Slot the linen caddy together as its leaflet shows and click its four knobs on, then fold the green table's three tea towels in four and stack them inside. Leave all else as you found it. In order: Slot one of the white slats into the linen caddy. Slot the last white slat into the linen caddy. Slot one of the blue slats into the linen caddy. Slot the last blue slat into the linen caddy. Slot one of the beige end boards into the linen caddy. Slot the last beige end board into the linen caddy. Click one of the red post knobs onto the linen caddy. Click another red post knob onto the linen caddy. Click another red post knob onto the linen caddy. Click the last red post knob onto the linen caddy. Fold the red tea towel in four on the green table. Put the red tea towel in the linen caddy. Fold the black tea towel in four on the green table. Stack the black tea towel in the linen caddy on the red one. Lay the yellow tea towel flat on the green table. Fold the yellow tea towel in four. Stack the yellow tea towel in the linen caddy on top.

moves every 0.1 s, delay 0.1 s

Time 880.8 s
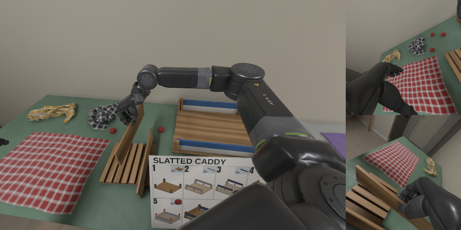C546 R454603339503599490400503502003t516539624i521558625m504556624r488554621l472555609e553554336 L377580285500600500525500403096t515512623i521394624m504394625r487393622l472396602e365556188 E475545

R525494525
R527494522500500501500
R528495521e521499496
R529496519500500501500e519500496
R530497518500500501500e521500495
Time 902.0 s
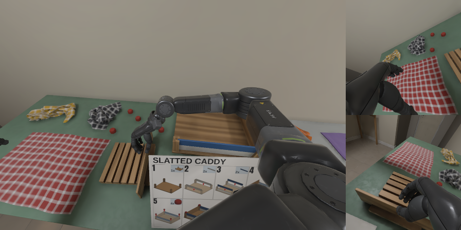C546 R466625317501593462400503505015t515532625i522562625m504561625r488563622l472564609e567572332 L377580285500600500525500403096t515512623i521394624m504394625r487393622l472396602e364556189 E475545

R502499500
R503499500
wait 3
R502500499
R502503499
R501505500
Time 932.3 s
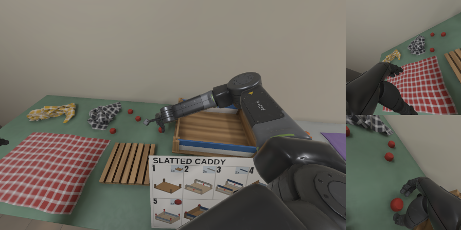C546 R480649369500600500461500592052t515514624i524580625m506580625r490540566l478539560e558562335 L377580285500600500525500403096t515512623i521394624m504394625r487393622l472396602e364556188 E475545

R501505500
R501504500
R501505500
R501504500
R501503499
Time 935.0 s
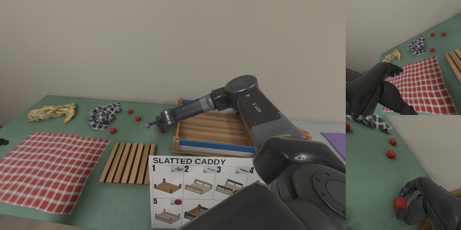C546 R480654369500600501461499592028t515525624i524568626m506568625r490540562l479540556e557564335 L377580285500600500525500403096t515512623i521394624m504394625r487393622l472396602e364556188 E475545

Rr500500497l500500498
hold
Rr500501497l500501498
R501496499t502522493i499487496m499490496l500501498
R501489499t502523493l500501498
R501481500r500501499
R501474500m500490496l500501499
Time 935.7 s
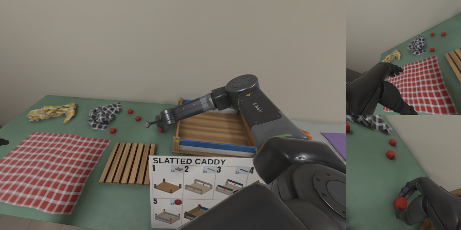C546 R480652369500600501461499592028t515525624i524568625m506567625r490541557l478541552e558563335 L377580285500600500525500403096t515512623i521394624m504394625r487393622l472396602e364556188 E475545

R502467500e508478500
R503462500t502525493m500489496r499501499e507475500
R504459500499501500500t502525492i498487496
R508460501499503500500t503527491i497486496m500488495r500501499
R513460503500503500500
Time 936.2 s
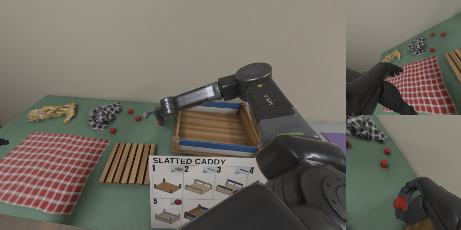C546 R481635370500600500462499592028t515525624i525567625m506567625r490542556l478542551e562553335 L377580285500600500525500403096t515512623i521394624m504394625r487393622l472396602e364556188 E475545

R517462504500503500500t503528491i497485496
R523468506499504499500e519482493
R530476508499506500500t503529490i498484495m500487495e523485491
R536485509500508500500
R540491509500508500500t503530490i498483495
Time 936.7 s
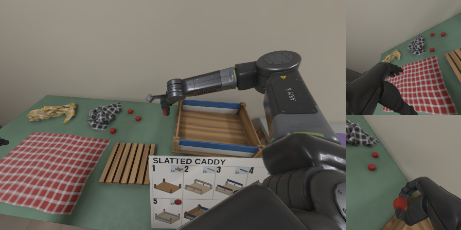C546 R489619372500600500468500595028t516525624i524568626m506567625r490543556l478542551e572544331 L377580285500600500525500403096t515512623i521394624m504394625r487393622l472396602e364556188 E475545

R540493509500508500500t503531489
R540494510500507500500
R539495509500506500500
R540496509500506499500e526500485
R540497509500506499500e523499485
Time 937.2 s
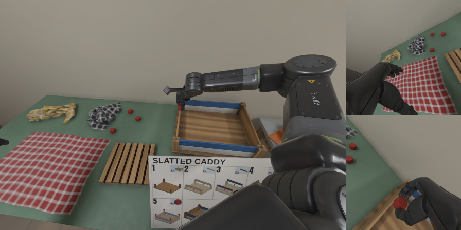C546 R511614377500600500482500598027t516525624i524568626m506567625r490543556l478542551e587545324 L377580285500600500525500403096t515512623i521394624m504394625r487393622l472396602e364556188 E475545

R539497509500506500500
R539497509500506500500
R539497509500506500500
R540498509500506500500
R540498509500506500500
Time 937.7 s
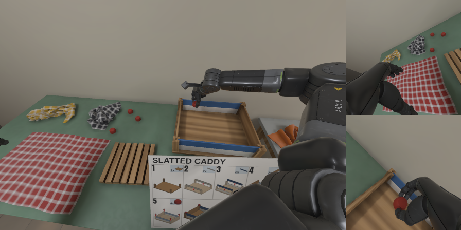C546 R532613382500600500493500600027t516525624i524568626m506567625r490543556l478542551e599546316 L377580285500600500525500403096t515512623i521394624m504394625r487393622l472396602e364556188 E475545

R539498510500506499500
R539498510500506499500e514503486
R540499510500507500500e513502486
R539500510500507500500
R539501510500507500500
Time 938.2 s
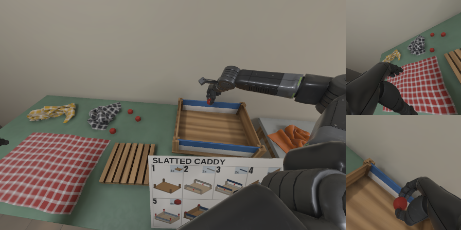C546 R553613387500600500505500600027t516525624i524568626m506567625r490543556l478542551e607549308 L377580285500600500525500403096t515512623i521394624m504394625r487393622l472396602e364556188 E475545

R538500510500507500500
R539501510500507500500
R539502511500506499500
R538503511501506499500
R539503511501507500500
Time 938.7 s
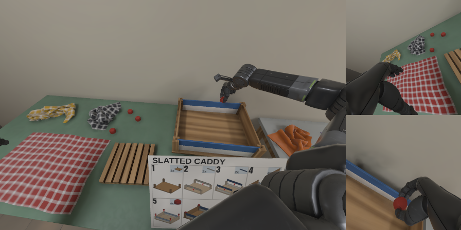C546 R573614393500600499517501599027t516525624i524568626m506567625r490543556l478542551e611552303 L377580285500600500525500403096t515512623i521394624m504394625r487393622l472396602e364556188 E475545

R538503510500507500500
R538504510500507500500
R537505510500507499500
R538505510500507499500
R536507509501506500500e497499503
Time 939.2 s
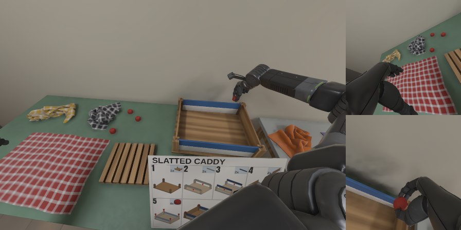C546 R592616398500600499528501596027t516525624i524568626m506567625r490543556l478542551e612553301 L377580285500600500525500403096t515512623i521394624m504394625r487393622l472396602e364556188 E475545

R532510507501505500500e496498504
R525511505501504500500e497500504
R518510503500503499500e498503504
R511507502500502499500e498503504
R504503501e499501501
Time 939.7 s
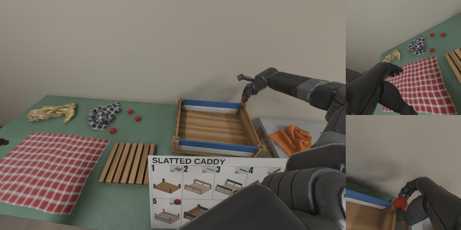C546 R610622402500600500537500593027t516525624i524568626m506567625r490543556l478542551e611553303 L377580285500600500525500403096t515512623i521394624m504394625r487393622l472396602e364556188 E475545

Re500501500
hold
hold
hold
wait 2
R498499499
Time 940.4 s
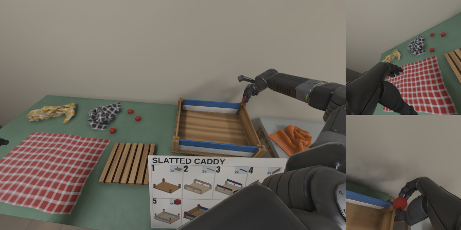C546 R611623402500600500538500593027t516525624i524568626m506567625r490543556l478542551e610553304 L377580285500600500525500403096t515512623i521394624m504394625r487393622l472396602e364556188 E475545

hold
hold
hold
R499499500500500501500
hold
R499500500
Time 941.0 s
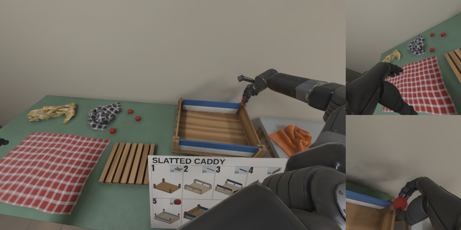C546 R610623402500600500538500593027t516525624i524568626m506567625r490543556l478542551e610553304 L377580285500600500525500403096t515512623i521394624m504394625r487393622l472396602e364556188 E475545

hold
R500500500501500501500t502530489i497482494
R500501500
R500501500501500501500
R499501501501500502500
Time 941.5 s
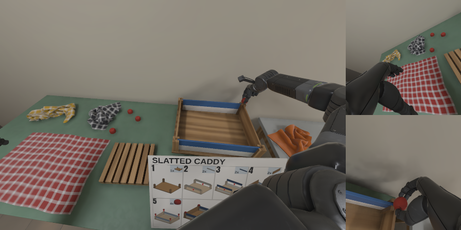C546 R610624402499600501538500593027t515525624i524567626m506567625r490543556l478542551e610554304 L377580285500600500525500403096t515512623i521394624m504394625r487393622l472396602e364556188 E475545

hold
R500500500
R500501500500500501500
R500502500
hold
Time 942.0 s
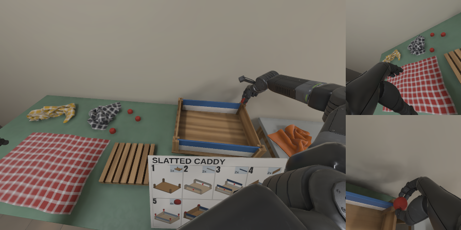C546 R610625403496600501538500593027t515525624i524567626m506567625r490543556l478542551e610554304 L377580285500600500525500403096t515512623i521394624m504394625r487393622l472396602e364556188 E475545

R499501499
R499501499
R499501499
R500501500
R500501500
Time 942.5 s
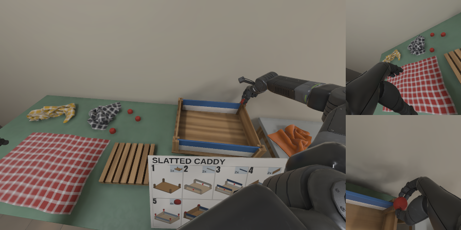C546 R610626403496600501538500593027t515525624i524567626m506567625r490543556l478542551e610554304 L377580285500600500525500403096t515512623i521394624m504394625r487393622l472396602e364556188 E475545

R499501500
hold
R500501500
R500501500
R499501499
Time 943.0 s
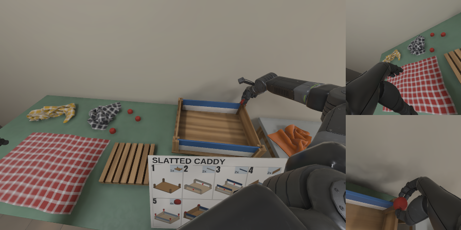C546 R610627403496600501538500593027t515525624i524567625m506567625r490543556l478542551e610554305 L377580285500600500525500403096t515512623i521394624m504394625r487393622l472396602e364556189 E475545

R499502499
R500503500
R500504500
R500499500500500500500
hold
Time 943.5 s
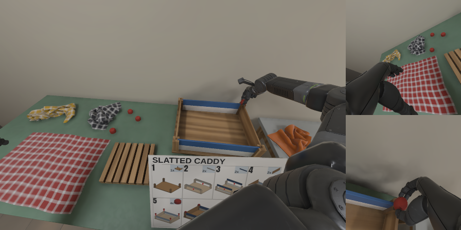C546 R611627403496600502538500593027t515525624i524567625m506567625r490543556l478542551e610554305 L377580285500600500525501403096t515512623i521394624m504394625r487393622l472396602e364556189 E475545

hold
hold
hold
hold
R500501499t504535487i497481493m500485494
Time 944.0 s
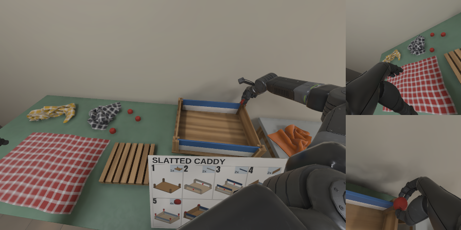C546 R611627403496600502538500593027t515525624i524567625m506567625r490543556l478542551e610554305 L377580285500600500525500403096t515512623i521394624m504394625r487393622l472396602e364556189 E475545

R500503499t504536486i497480493
R500506499
R500507500
R500508500
R500509500
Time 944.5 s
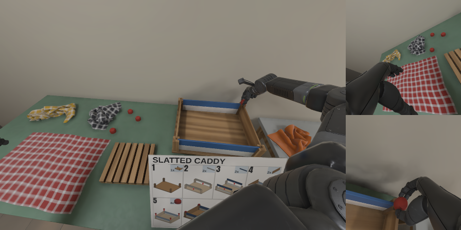C546 R611627403496600503538499593027t515525624i524567625m506567624r490543556l478542551e610555305 L377580285500600501525501403096t515512623i521394624m504394625r487393622l472396602e364556189 E475545

R500510500
hold
hold
R500510500
hold
R500511500i498482494m499484494
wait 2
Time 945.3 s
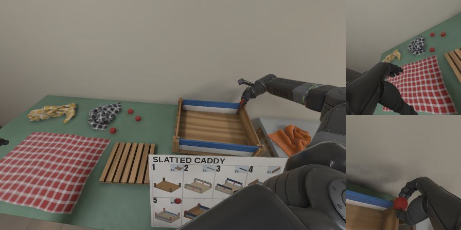C546 R611628404496600503538499593027t515525624i524567625m506567624r490543556l478542551e610555306 L377580285500600501525501403096t515512623i521394624m504394625r487393622l472396602e364556189 E475545

hold
R500508500
R500505500
R500502500
R500499500
R500497500
R500495500
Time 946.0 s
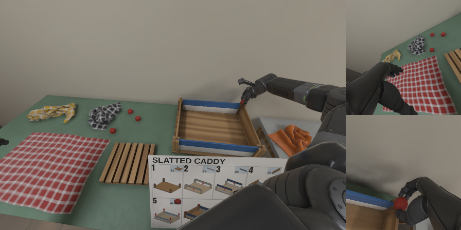C546 R611628403496600502538500593027t514525624i525566625m505567624r490543556l478542551e610555305 L377580285500600500525500403096t515512623i521394624m504394625r487393622l472396602e364556189 E475545

R500493500
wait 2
R499495500
hold
R500496500
hold
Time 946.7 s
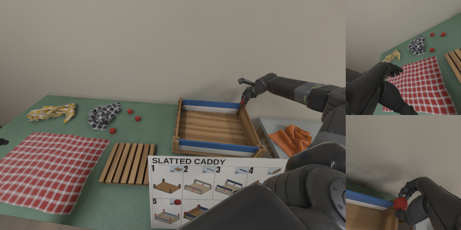C546 R610627403496600502537500593027t514524624i525566625m505566624r490543556l478542551e610555304 L377580285500600500525500403096t515512623i521394624m504394625r487393622l472396602e364556188 E475545

hold
R499498499
hold
hold
hold
R499498499500500500500
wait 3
Rt503530490i497486496m501487495
Rt501512497i499495498m500495498
Rt500499500i500501500m499500500
Rt500499500i500501500m499501500
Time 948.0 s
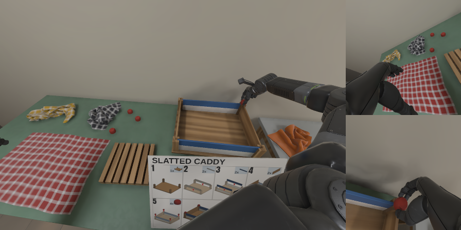C546 R610627403496600502537500593027t514524624i525566625m505567625r490543556l478542551e610555304 L377580285500600500525500403096t515512623i521394624m504394625r487393622l472396602e364556188 E475545

Rt500498500i500501500m500501500
Rt500498500i500502500m500502500
Rt500495500i500505500m500505500r500500501l500500501
Rt501492500i499511500m501512500r500500503l501498503
Rt501492500i499510500r500499504l501497504
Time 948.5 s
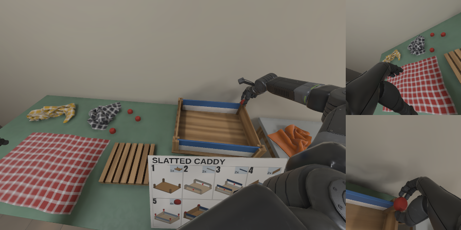C546 R610627403496600502538500593037t514519625i525571625m504572625r490543556l478542551e610555304 L377580285500600500525500403096t515512623i521394624m504394625r487393622l472396602e364556188 E475545

Rm502506500r500498507l500499504
Rt500498500r500499504l500499502
Rr499501503l500500502
Rr500500502
Rr500499503l500500502
hold
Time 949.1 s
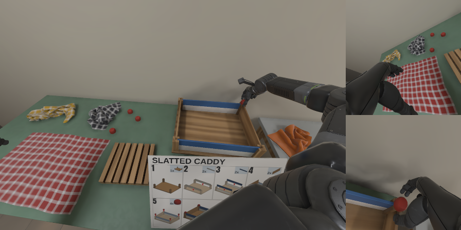C546 R610627403496600502538500593052t515513625i524580625m506580625r490541564l478539557e610555304 L377580285500600500525500403096t515512623i521394624m504394625r487393622l472396602e364556188 E475545

Rl500500502
Rl501500502
hold
R500491500
R500482500
R499474500500499500500
R497470499499498499500
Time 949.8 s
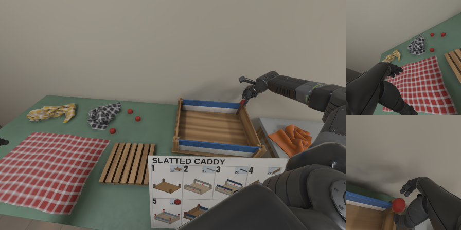C546 R610625403496600502538500593052t515513625i524580625m506580625r490540566l479539559e611554303 L377580285500600500525500403096t515512623i521394624m504394625r487393622l472396602e364556188 E475545

R485472495499494499500
R471479491500490499500
R461486488500489498500
R457490488500491499500
R456494487499492499500
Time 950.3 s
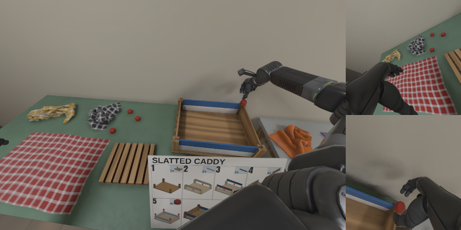C546 R600612400498600501526499597052t515513625i524580625m506580625r490540566l479539560e613553299 L377580285500600500525500403096t515512623i521394624m504394625r487393622l472396602e364556188 E475545

R457495488499492499500
R456496488499493499500
R456496488499493500500
R456497488499493500500
R456498489500492499500e493494509
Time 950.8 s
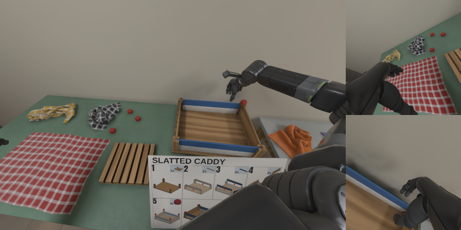C546 R578610394500600500513500599052t515513625i524580625m506580625r490540566l479539560e613553300 L377580285500600500525500403096t515512623i521394624m504394625r487393622l472396602e364556188 E475545

R456498489500492499500e490492511
R456498490500492500500
R456500490499492500500
R457500490499492500500
R456500491500492501500
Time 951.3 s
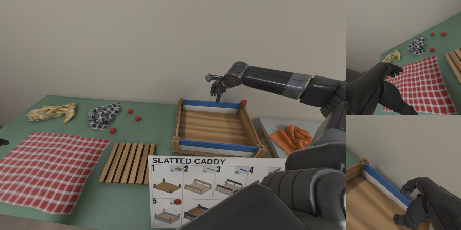C546 R555609388501600500499500600052t515513625i524580625m506580625r490540566l479539560e608550306 L377580285500600500525500403096t515512623i521394624m504394625r487393622l472396602e364556188 E475545

R456499491500492501500
R456499491500493500500
R456499491500493500500e481492517
R457500491500492500500e478492518
R456500492500492500500e478493517
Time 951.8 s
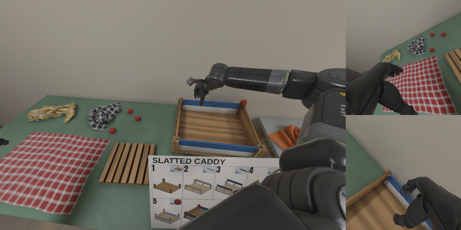C546 R532610384501600500485500599052t515513625i524580625m506580625r490540566l479539560e600548315 L377580285500600500525500403096t515512623i521394624m504394625r487393622l472396602e364556188 E475545

R456500492500492501500e475496518
R457500492500493501500e474496517
R457500493500493500500
R458501493500492500500
R457500493500492500500
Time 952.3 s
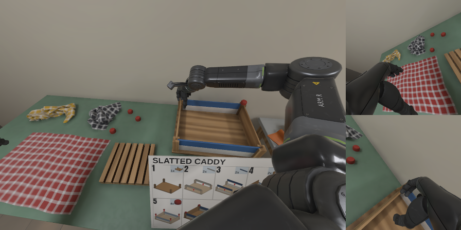C546 R508610380501600500471501596052t515513625i524580625m506580625r490540566l479539560e586545325 L377580285500600500525500403096t515512623i521394624m504394625r487393622l472396602e364556188 E475545

R457501493500492501500
R457502493500493501500e466498513
R458501494500493500500e466496511
R460500494501493500500e468497509
R464501495500493500500
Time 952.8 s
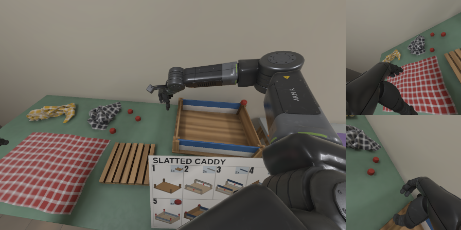C546 R485611377501600499458501591052t515513625i524580625m506580625r490540566l479539560e570544332 L377580285500600500525500403096t515512623i521394624m504394625r487393622l472396602e364556188 E475545

R473501496500495501500
R480501497500497501500
R490500498
hold
hold
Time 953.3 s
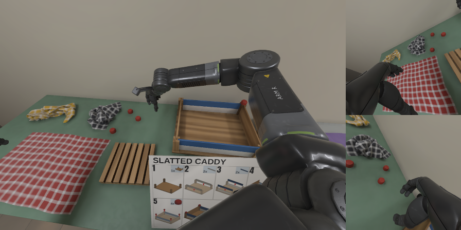C546 R472612376500600499451501587052t515513625i524580625m506580625r490540566l479539560e559545334 L377580285500600500525500403096t515512623i521394624m504394625r487393622l472396602e365556188 E475545

hold
hold
R502499500500499500500
R503499500
R504499500
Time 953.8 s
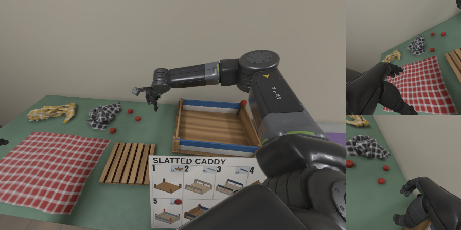C546 R472612376500600499451501587052t515513625i524580625m506580625r490540566l479539560e559545335 L377580285500600500525500403096t515512623i521394624m504394625r487393622l472396602e364556188 E475545

hold
hold
hold
B501501499
B505507497
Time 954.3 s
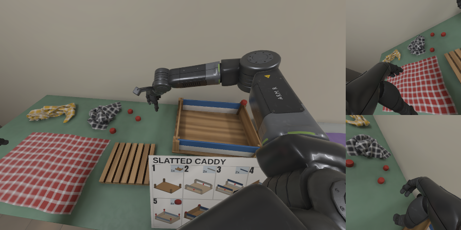C546 R472612376500600499450501587052t515513625i524580625m506580625r490540566l479539560e559545334 L377580285500600500525500403096t515512623i521394624m504394625r487393622l472396602e364556188 E475545

B514517493
B523528488
B530536485
B535542482
B539546481
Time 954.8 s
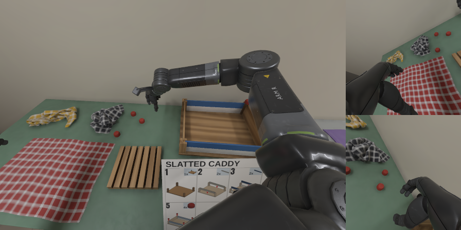C546 R471612376500600499450501587052t515513625i524580625m507580625r490540566l479539560e560545335 L376580285499600500525501403096t515512623i521394624m504394625r487393622l472396602e366556187 E475545

B539546480
B535542482
B531537484
B524529488
B516519492
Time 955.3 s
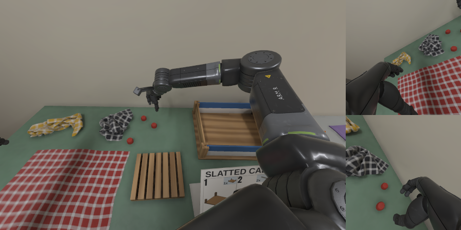C546 R473612376501600499450501587052t515513625i524580625m506580625r490540566l479539560e563545334 L378580285500600500525500403096t515512623i521394624m504394625r487393622l472396602e368556187 E475545

B506508496
hold
hold
hold
hold
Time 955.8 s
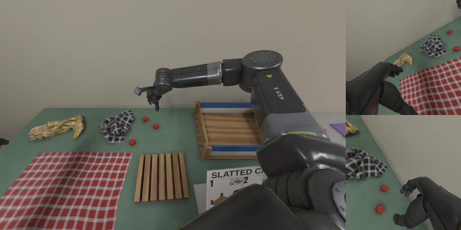C546 R473612376500600499450501587052t515513625i524580625m506580625r490540566l479539560e560545334 L378579284499600501525501403096t515512623i521394624m504394625r487393622l472396602e364555188 E475545

hold
hold
hold
hold
hold
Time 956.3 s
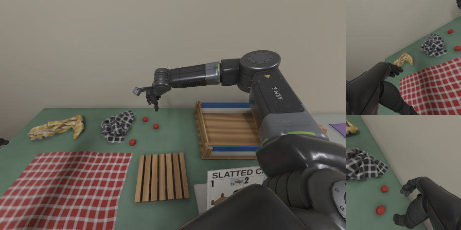C546 R472612376501600499450501587052t515513625i524580625m506580625r490540566l479539560e560545334 L377580285500600500525500403096t515512623i521394624m504394625r487393622l472396602e365556188 E475545

hold
R500514500500499500500
R499529500500498500500
R500537499500497500500
R501535500501497501500
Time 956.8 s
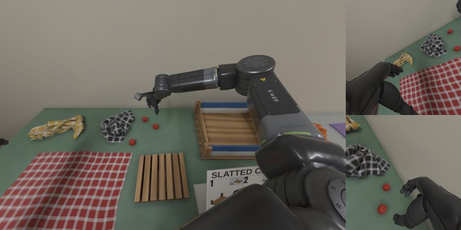C546 R472620376501600499449501586052t515513625i524580625m506580625r490540566l479539560e559548335 L377580285500600500525500403096t515512623i521394624m504394625r487393622l472396602e364556188 E475545

R501536499501497501500e496518501
R501536499500497500500e493518501
R500534499500497500500e494517500
R500532499e493518500
R501521500501499501500e495512500
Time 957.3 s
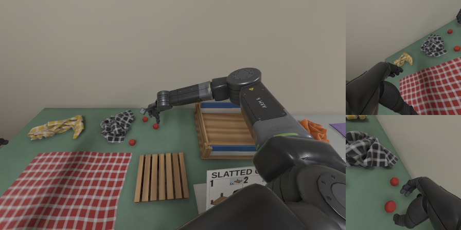C546 R472639376501600499444501583052t515513625i524580625m506580625r490540566l479539560e556558336 L377580285500600500525500403096t515512623i521394624m504394625r487393622l472396602e364556188 E475545

Re499505500
hold
hold
hold
hold
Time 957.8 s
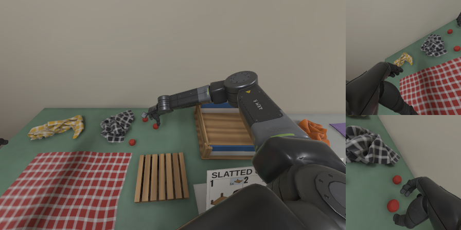C546 R472643376500600500444500583052t515513625i524580625m506580625r490540566l479539560e555561336 L377580285500600500525500403096t515512623i521394624m504394625r487393622l472396602e364556188 E475545

hold
hold
R500499499
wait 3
R501500499
R501503499
R502505499
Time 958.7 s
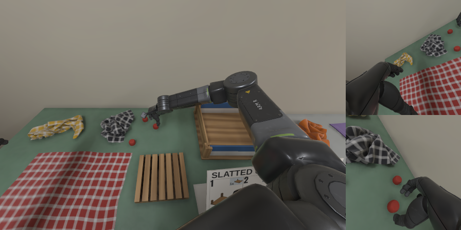C546 R471643376500600500444500583052t515513625i524580625m506580625r490540566l479539560e554561335 L377580285500600500525500403096t515512623i521394624m504394625r487393622l472396602e364556188 E475545

R502505500
R502504500
R501504500
R501505499
R501505499
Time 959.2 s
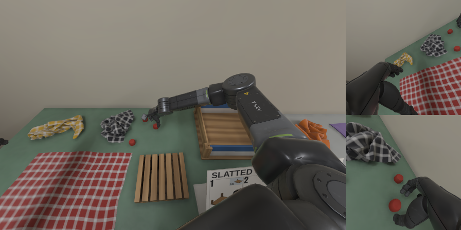C546 R471646376500600500444500583052t515513625i524580625m506580625r490540566l479539560e554563335 L377580285500600500525500403096t515512623i521394624m504394625r487393622l472396602e364556188 E475545

R502505500500499500500
R502505500
R501505499
R501504499
R501504500
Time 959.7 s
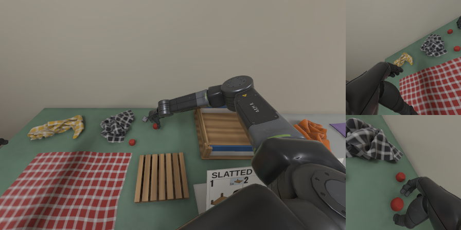C546 R472649376500600500443500582052t515513625i524580625m506580625r490540566l479539560e553565335 L377580285500600500525500403096t515512623i521394624m504394625r487393622l472396602e364556188 E475545

R502505500
R501505500
R501505499
R501503499
hold
